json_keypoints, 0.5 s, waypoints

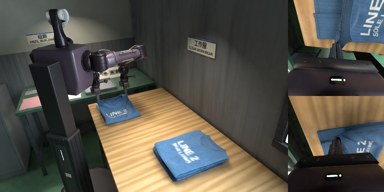R 506 -149 116, 4 3 -100, -73 -68 -5, 2. L 341 23 116, 4 4 -100, -73 -68 -5, 2. Base. Camera -895 -870 842, 84 33 -44, 34 -94 -6
{"right": {"points": [501.1, -153.3, 235.7, 513.6, -141.7, 116.4, 497.5, -156.8, 115.3]}, "left": {"points": [336.7, 18.9, 235.8, 333.2, 15.7, 115.4, 349.5, 30.8, 116.6]}, "base": [0.0, 0.0, 0.000]}

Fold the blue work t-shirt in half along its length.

{"right": {"points": [530.7, -126.0, 207.3, 534.0, -122.7, 86.9, 518.8, -136.9, 87.9]}, "left": {"points": [365.0, 46.5, 206.5, 353.4, 35.5, 87.2, 368.4, 49.3, 86.2]}, "base": [-0.2, -0.1, 0.000]}
